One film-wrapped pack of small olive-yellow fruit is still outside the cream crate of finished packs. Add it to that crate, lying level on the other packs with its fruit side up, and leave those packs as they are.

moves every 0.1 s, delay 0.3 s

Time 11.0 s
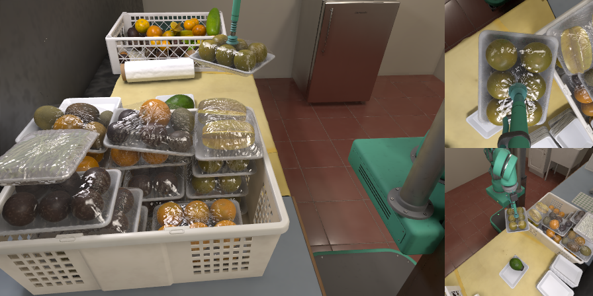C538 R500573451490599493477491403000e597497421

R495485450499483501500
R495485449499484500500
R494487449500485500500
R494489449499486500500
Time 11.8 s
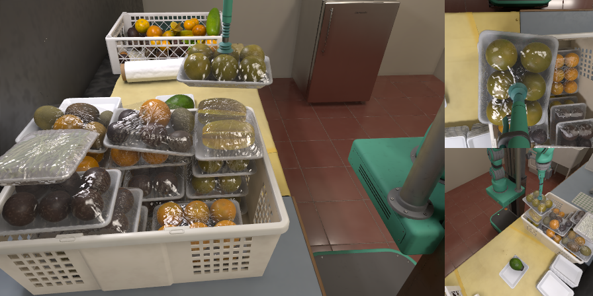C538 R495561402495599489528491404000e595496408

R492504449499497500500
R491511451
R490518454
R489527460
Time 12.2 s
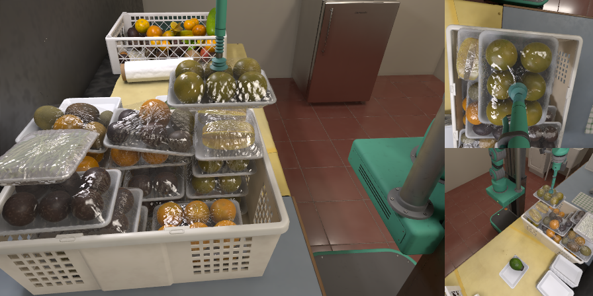C538 R492563379496599489535491407000e591498401

R488534467
R488536476
R489534484
R491528491
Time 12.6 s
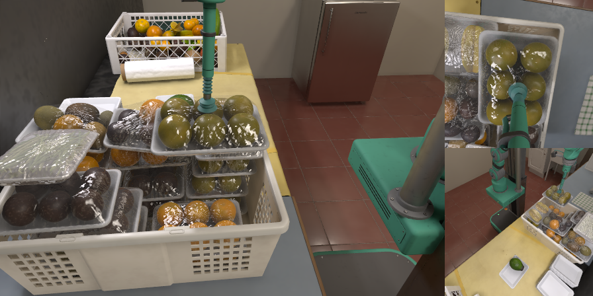C538 R488574363496599489535491407000e585502394

R494519496
R498508499
hold
hold
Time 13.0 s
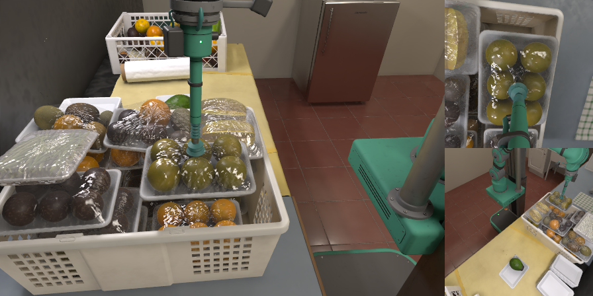C538 R484588358496599488535491407000e580506391

hold
R500498501
hold
R499498502
hold
R500498502
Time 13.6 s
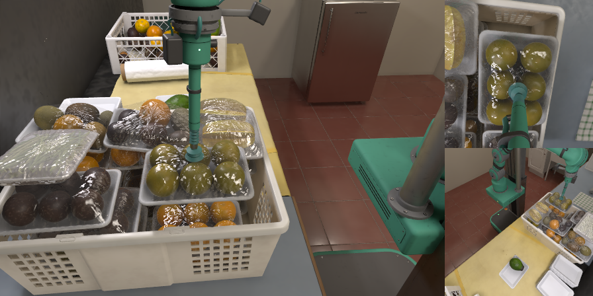C538 R484588358495599488535491407000e580506391

hold
hold
R500499500
R499505500
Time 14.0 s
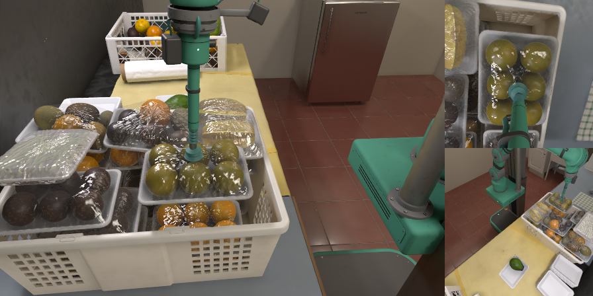C538 R483588358495599488535491407000e580506391

R498511500
R499518500500500499500
R500522501501500499500
R500526501
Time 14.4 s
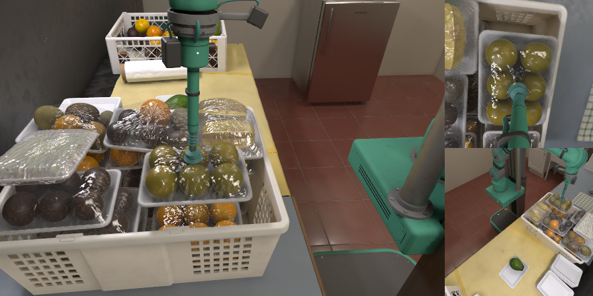C538 R483591358495599488535491407000e579507391

R500526500
R501525500
R501522500
R501517500
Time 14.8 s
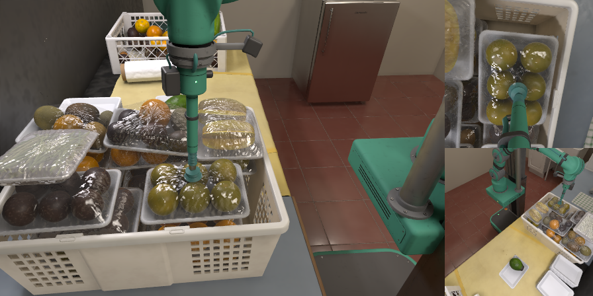C538 R483603358496599490535491407000e577510390

R500511501
R500506501
R500503501
hold
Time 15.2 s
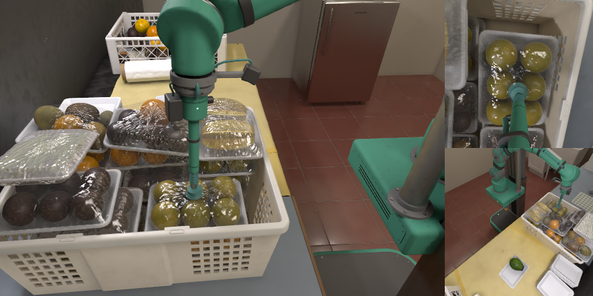C538 R483612358496599489535491407000e575511390

hold
R501501500499500499530
hold
hold
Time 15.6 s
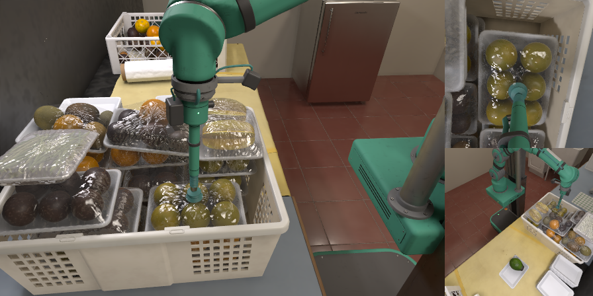C538 R483613358496599490535492407000e576511390

hold
R501500501
hold
R501497501
